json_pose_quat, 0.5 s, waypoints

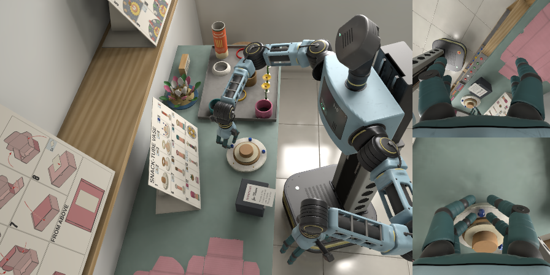R 487 -160 45, 1 0 -100, -79 -62 -1, 18, tips 19 -17 131, 19 17 131, -19 17 131, -19 -17 131. L 369 429 297, 0 0 -100, 96 28 0, 112, tips 19 66 131, 19 -66 131, -19 -66 131, -19 66 131. Base. Camera 579 727 1362, 0 -58 -81, -97 19 -14
{"right": {"position": [0.487, -0.160, 0.045], "rotation": [0.002, -0.900, 0.437, -0.002], "gripper": 0.018, "thumb": [0.019, -0.017, 0.131], "index": [0.019, 0.017, 0.131], "middle": [-0.019, 0.017, 0.131], "ring": [-0.019, -0.017, 0.131]}, "left": {"position": [0.369, 0.429, 0.297], "rotation": [0.001, -0.602, -0.799, 0.001], "gripper": 0.112, "thumb": [0.019, 0.066, 0.131], "index": [0.019, -0.066, 0.131], "middle": [-0.019, -0.066, 0.131], "ring": [-0.019, 0.066, 0.131]}, "base": [0.000, 0.000, 0.000]}

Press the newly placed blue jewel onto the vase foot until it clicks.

{"right": {"position": [0.487, -0.160, 0.050], "rotation": [0.004, -0.900, 0.436, -0.004], "gripper": 0.001, "thumb": [0.019, -0.007, 0.131], "index": [0.019, 0.008, 0.131], "middle": [-0.019, 0.007, 0.131], "ring": [-0.019, -0.008, 0.131]}}
